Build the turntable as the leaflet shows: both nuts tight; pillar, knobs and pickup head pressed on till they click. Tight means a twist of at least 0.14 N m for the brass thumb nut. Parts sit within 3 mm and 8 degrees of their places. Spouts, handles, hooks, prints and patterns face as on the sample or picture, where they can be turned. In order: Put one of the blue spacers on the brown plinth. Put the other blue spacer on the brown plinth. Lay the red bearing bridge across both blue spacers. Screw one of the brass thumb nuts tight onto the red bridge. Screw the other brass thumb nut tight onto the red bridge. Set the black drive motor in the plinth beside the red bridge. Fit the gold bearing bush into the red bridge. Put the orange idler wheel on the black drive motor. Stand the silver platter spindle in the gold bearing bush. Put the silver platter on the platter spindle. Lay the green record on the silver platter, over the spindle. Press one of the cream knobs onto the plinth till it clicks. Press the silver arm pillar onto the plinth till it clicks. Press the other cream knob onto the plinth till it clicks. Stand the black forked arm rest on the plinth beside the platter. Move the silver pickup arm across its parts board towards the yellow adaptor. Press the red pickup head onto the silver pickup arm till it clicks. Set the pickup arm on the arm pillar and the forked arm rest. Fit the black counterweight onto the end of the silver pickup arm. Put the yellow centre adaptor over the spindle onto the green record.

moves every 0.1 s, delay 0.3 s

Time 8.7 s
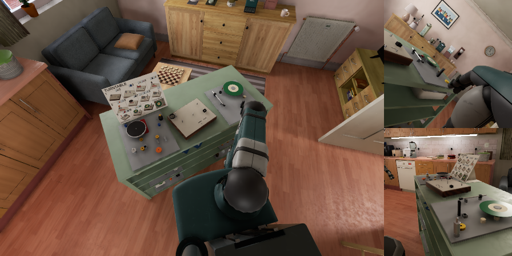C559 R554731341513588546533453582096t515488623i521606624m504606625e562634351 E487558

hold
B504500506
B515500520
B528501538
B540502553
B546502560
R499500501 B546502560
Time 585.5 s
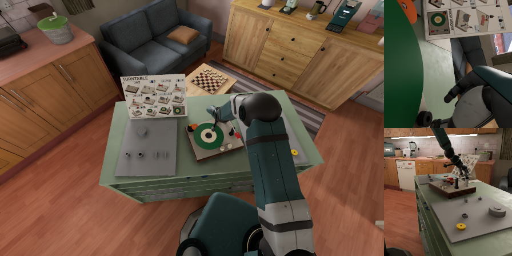C559 R536705401536589527440500580021t516522625i515572626m507544575e543584315 E532558

R502514498499502501500
R501511500
R501507500
hold
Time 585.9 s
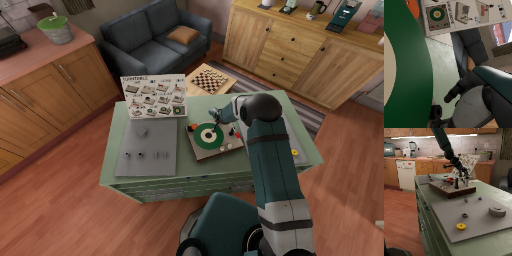C559 R538710399533592522445500584021t516522625i515572626m507544575e544587316 E532558

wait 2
Rt500506500i500494500
hold
Rt500506500i500494500
Rt500506500i500493500
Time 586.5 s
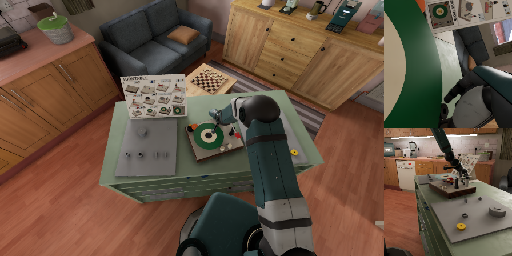C559 R539711399533592521445500584021t515522625i515572626m507544575e544588317 E532558

Rt500506500i500494500
Rt500506500i501493500
Rt501504499i501495499m500500499
Rt501507497i501492497m500500497
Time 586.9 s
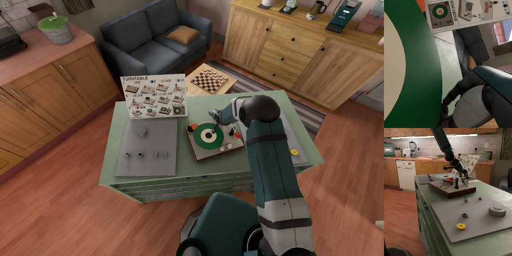C559 R539711399533592522445500584011t515528625i515565626m507544575e544588317 E532558

Rt501511496i501489496
Rt501508498i501493498m500500497
Rt501505499i501496499m500500497
Rm500500497
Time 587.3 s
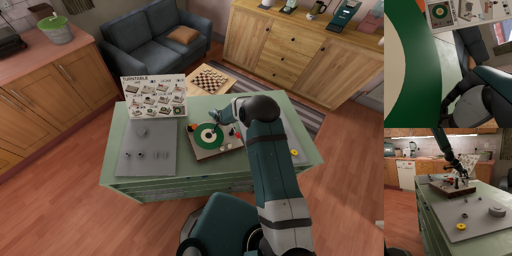C559 R539711399533592522445500584009t515529625i515563626m507544573e544588317 E532558

R500499500m500500497
R500497500t500505499
R500489500
R500479500
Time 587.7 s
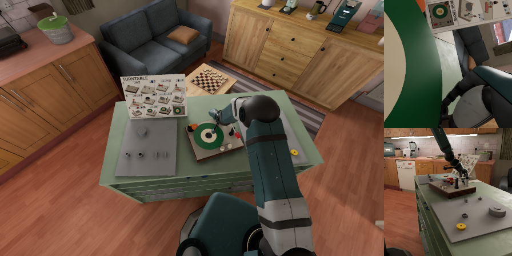C559 R539711399533592522445500584010t515529625i516563626m507544569e544588317 E532558

R502467499
R505456500500501500500
R516455501500503500500t500506499
R532464503500506500500
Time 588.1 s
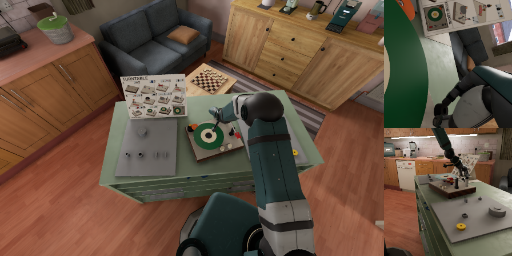C559 R539703399533592522445500584010t515529625i516563626m507544568e545581314 E532558

R544480506500508500500
R551497506499509500500t501505499
R553510506500509500500
R552517506500509500500i500494498
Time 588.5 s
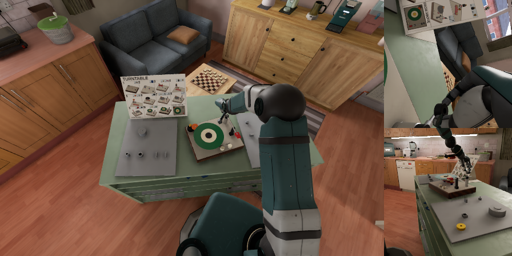C558 R550688400535592519452500588010t515529625i516563626m507544568e550571309 E532558

R551522506500508500500t501506498m500500499
R551524506500508500500
R549527505500508500500t500507498
R548529504500507500500t500508498i501493498m500500499
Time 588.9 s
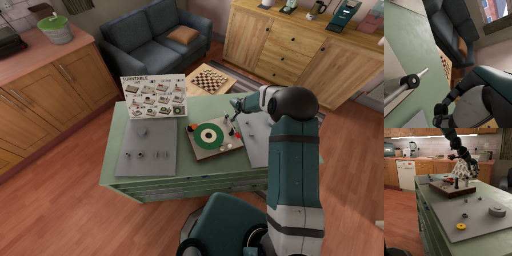C559 R572694403537592514464500593010t515529625i515563625m507544568e560578312 E532558

R546530504501507499500i501492498m500500498
R543531505501506499500t500509498i501491498m500500497
R537530504500505500500t501510498i502490498
R529528503500504500500m500501498
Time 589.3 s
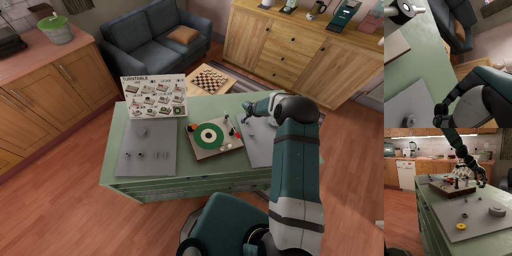C559 R593707405538592510475500597009t515529624i515563625m507544567e570591316 E532558

R519523501501503500500
R510519500i501490497m500501499
R504512500t501508498i501492497
R501505500t501506499i500494498
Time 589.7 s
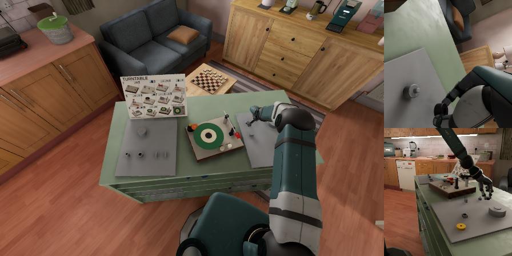C559 R605719406539592507482500598009t515529624i516563626m507545564e576604317 E532558

Rt500505499i500496499m500499502
R500500500500500500500m500499503
hold
Rt500502499i500497499m500500501
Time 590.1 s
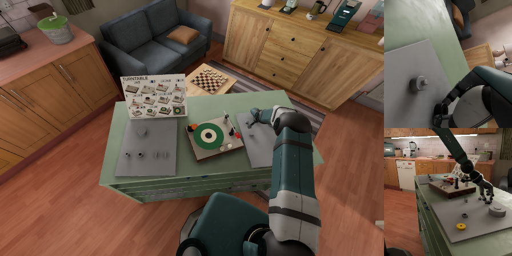C559 R607722406539592507482500598010t515529625i515563626m507545564e577607317 E532558

Rt501500500i500499500m500500498
Rt500498500i500502500
Rt500496500i500504500
Rt500493500i500507500m500500502
Rt500495500
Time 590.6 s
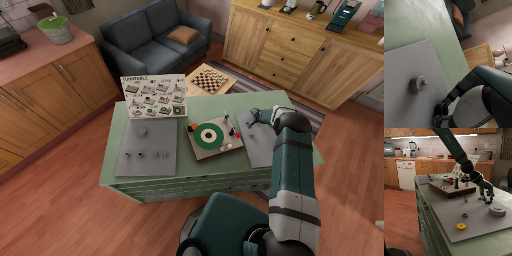C559 R607722406539592507482500598011t515528625i515564626m507544565e577608317 E532558

Rt500498500i500503500m499499507
Rm499499507
Rm499500506
Rm500500502
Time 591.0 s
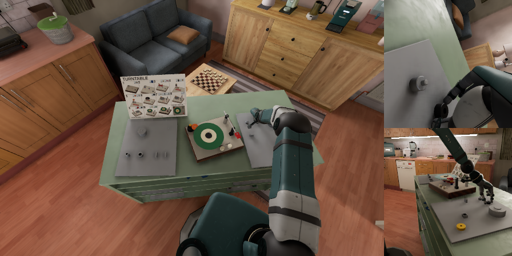C559 R607722406539592507482500598020t515522625i515570626m507544566e577608318 E532558

R498497499501499499500m500500502
R495491497501497497500m500500502
R492488496502494495500
R491490495504492492500
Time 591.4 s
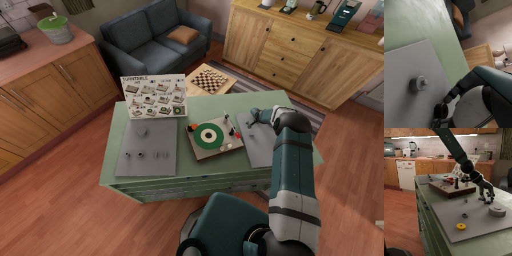C559 R607722406539592507482500598019t515523625i515571626m506543572e577607317 E532558

R492494494505490489500
R492497494505489488500
R492498494505489487500
R493499494506490487500
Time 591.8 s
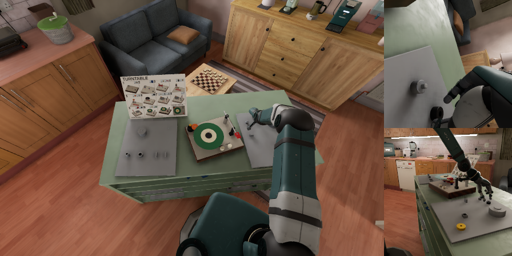C559 R604718405547587516472498596019t515523625i515571626m506543574e575601317 E532558

R494501495506491487500
R495502495505492488500
R497502496504493489500
R498502498504494490500
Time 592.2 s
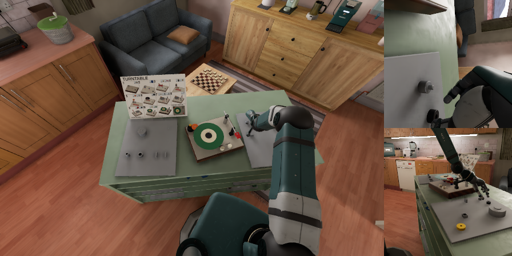C559 R601716403559575531457497590019t515523625i515571626m506543574e573600318 E532558

R501504500503496492500
R504506501502498495500
R504505502501499497500
hold
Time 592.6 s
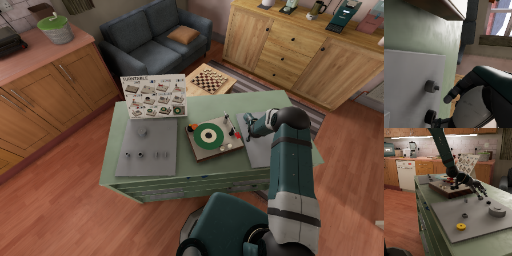C559 R600717402566562541448499585019t515523625i515571626m506543574e572603318 E532558

hold
hold
R507505504500501500500i500501500
R512510508500502500500
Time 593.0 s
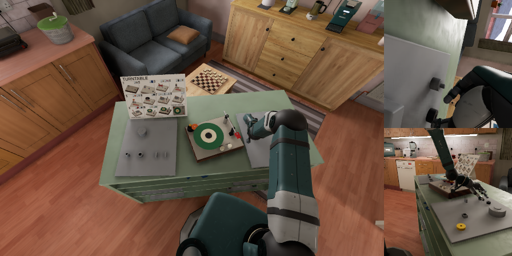C559 R601718402568559543446500584019t515523625i515571626m506543574e573605318 E532558

R513510508
R510508506500501500500
R505504503500501500500
hold
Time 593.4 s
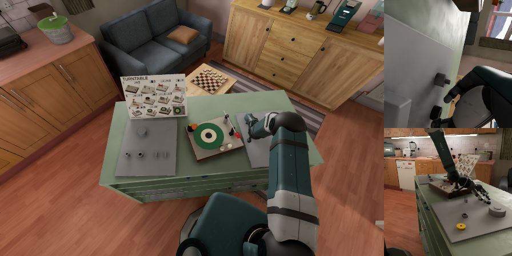C559 R605722405569559542448500585020t515523625i515572626m506543574e574610318 E532558

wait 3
Rt500506500i500493500
hold
Rt500506500i500492500
Rt500505500i500492500
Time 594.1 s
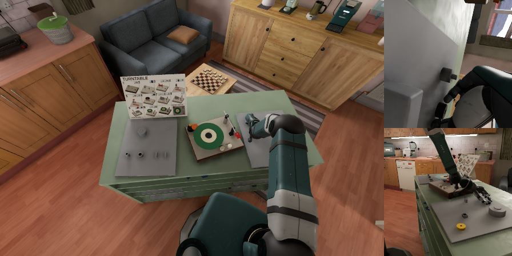C559 R606723406569559541449500586018t515524625i515571626m506543574e575612318 E532558

Rt500505500i501492500
Rt500503499i501495498
Rt500508497i501492496m500500497
Rt501510496i501491496
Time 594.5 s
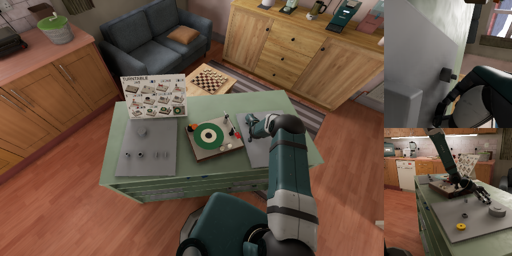C559 R606723406569559541449500586010t515528625i515563627m506543574e575612318 E532558

Rm500500497
Rt501511498i502490498m500500497
R500499500t501510498m500500497
R500497500m500500497
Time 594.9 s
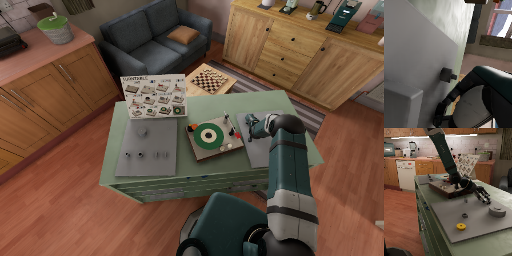C559 R606723406569559541449500586009t515529624i515563625m506544572e575612318 E532558

R500490500500500501500
R499480500500501502500m500500497
R496475501500503506500
R491475502501505511500
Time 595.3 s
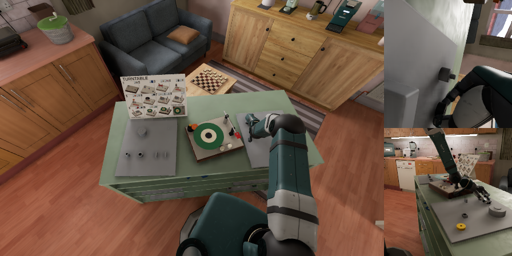C559 R606721406569560541449500586009t515529624i516563626m506544568e575610318 E532558

R488479503501507515500m500500497
R487484503500508517500
R487488503500508517500
R487489503500509516500m500501499
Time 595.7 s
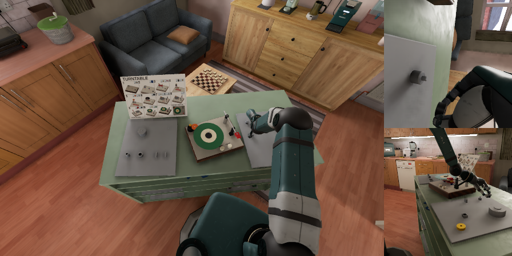C559 R602711407562569538455492589009t516529624i516563626m506544565e573599317 E532558

R487490503500509516500
R487491503500509516500
R487492502500509516500
R487493502500510516500
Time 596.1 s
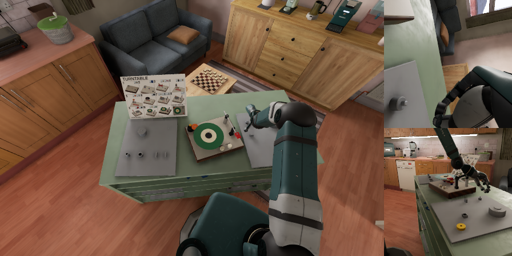C559 R596707407547583530470482594009t516529624i516563626m506544563e571594316 E532558

R487493503500510516500
R488493503500510515500
R488494503499510515500
R487494502499510515500
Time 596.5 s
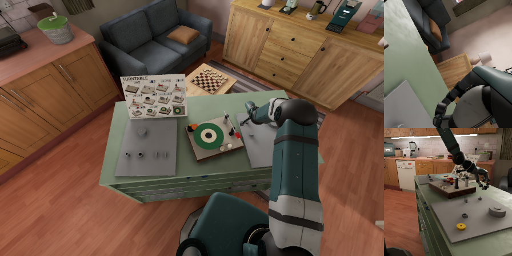C559 R590704408530592525489477597009t516529624i516563626m506545563e569590316 E532558

R487494502500510515500
R487495502499511515500
R487495502499511515500
R487495502499511514500
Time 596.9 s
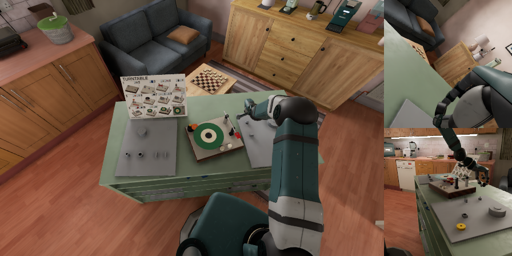C559 R584701409512597521510478597009t516529624i516563626m506545563e568588315 E532558

R487496502499511514500
R487496502499511514500
R488496501499512514500
R488496501498512514500
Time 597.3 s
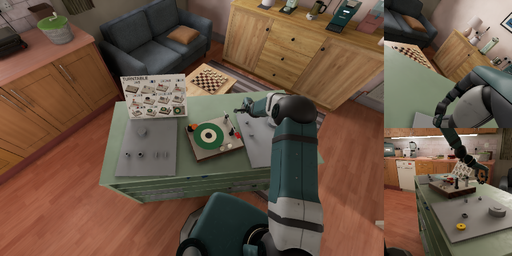C559 R578700410494598519530484594009t516529624i516563626m506545563e566586315 E532558

R487496501498512514500
R487496501498512514500
R487497501498512513500
R487497501498512513500
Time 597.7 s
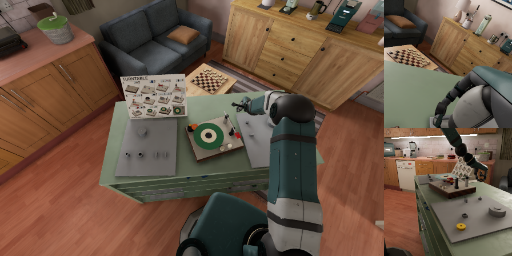C559 R571698411476595519549494587009t516529624i516563626m506545563e564585315 E532558

R487497501498513513500
R487497500498513513500
R486498500498513513500
R486498500497513512500
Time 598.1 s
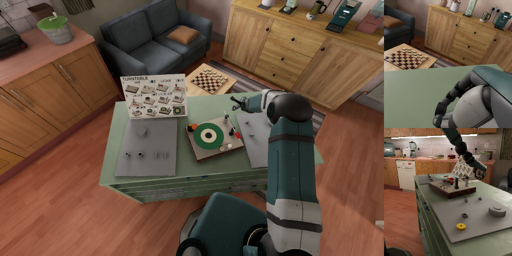C559 R565696411462590523564508576009t515529624i516563626m506545563e562584315 E532558

R487498500497513512500
R487498499497513512500
R486498499497514512500
R486499499497514512500
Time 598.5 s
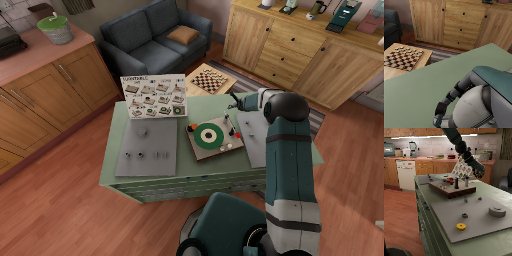C559 R559695411451582528575524561009t515529624i516563626m506545563e559584315 E532558

R487500498497514511500
R487500496497513510500
R488501495497512509500
R491502493497511508500
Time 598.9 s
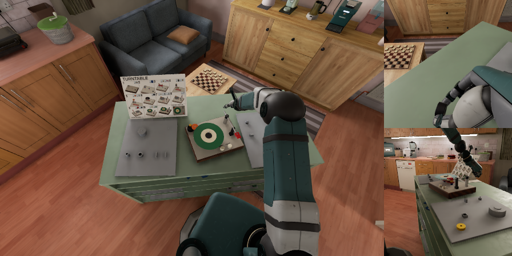C559 R553695411443574536581540543009t515529624i516563626m506545563e556583315 E532558

R495504492498508506500t502510498
R498506490499505503500
R500505491
hold
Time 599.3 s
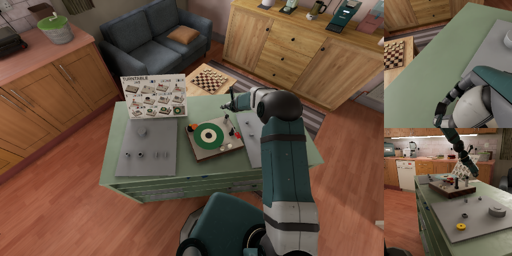C559 R549695409441569543581551529009t516529624i516563626m506545563e554582315 E532558

R500501499500500500500
hold
hold
R501500499499500500500
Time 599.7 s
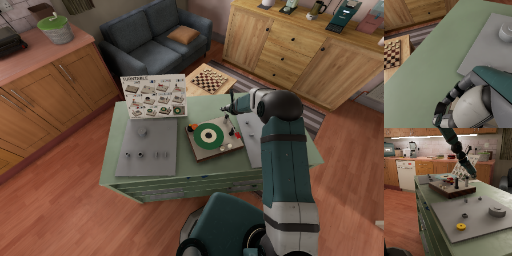C559 R549697407441568543581552527009t516530625i516563626m506545563e554582315 E532558

R502500499
hold
hold
hold
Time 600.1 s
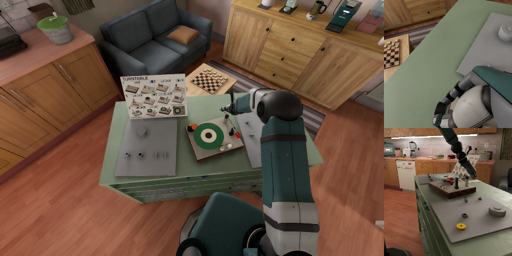C559 R549697406441569543581553526009t516530625i516563626m506545563e554582315 E532558

R501499499
R501499498
R501500498
R501500498
R501500498
R501499498
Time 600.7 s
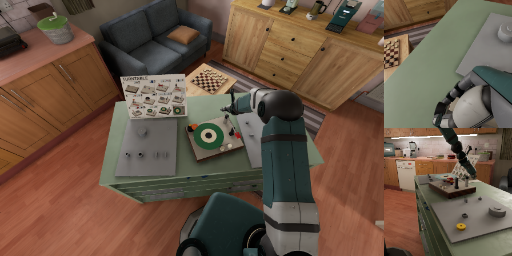C559 R549697406441569543581553526009t516530625i516563626m506545563e554581314 E532558

R501499498
R501500498
R501500498
R501500498500500500500
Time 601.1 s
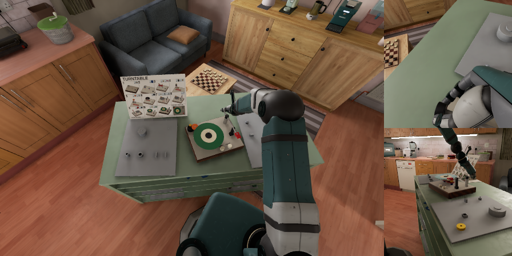C559 R550697405441569543581552526009t517530625i516563626m506545563e555581314 E532558

R501499498
hold
hold
hold
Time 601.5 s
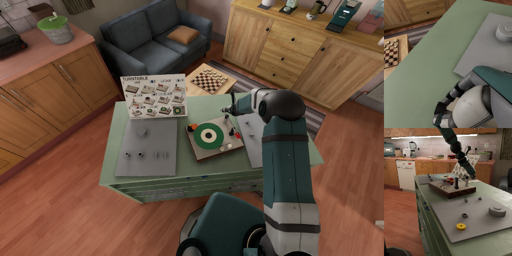C559 R550697404442569543581552526009t517529625i516563626m506545563e555580314 E532558

R501500498t500513496i502485495
R501500496t500514496i502484495
R502500495t500516495i502483494
R502500495
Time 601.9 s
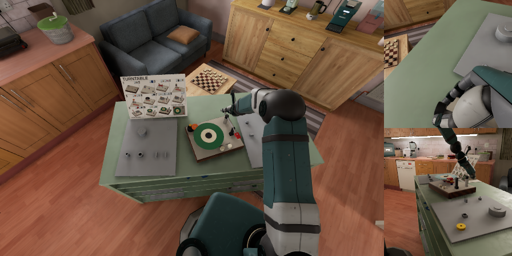C559 R550697404442569543581552526009t517529625i516563626m506545563e555580314 E532558

R502500495
R502500495
R502500495
R502499495500501500500
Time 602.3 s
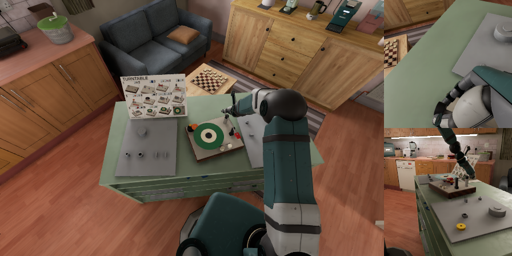C559 R551697402442569543581552526009t517530625i516562626m506545563e555579313 E532558

R502499495
R501499495
R501499495
R502499495
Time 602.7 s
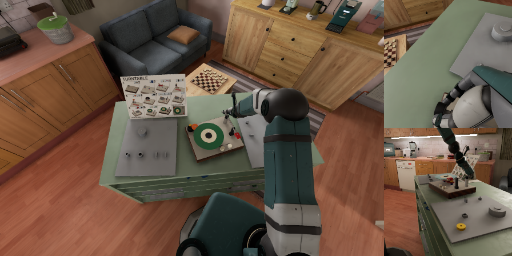C559 R551697401442569543581552526009t517530625i516562626m506545563e555578313 E532558

Rt499515496
hold
hold
Rt500508498i501492498
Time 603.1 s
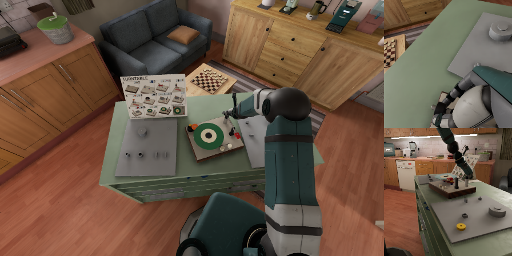C559 R552697399442569544581552526009t517530624i516562626m506545563e556577312 E532558

R500500499t501500500i500501500
Rt501498500i500502500
Rt501496500i500504500
Rt500493499i500508499m500500502
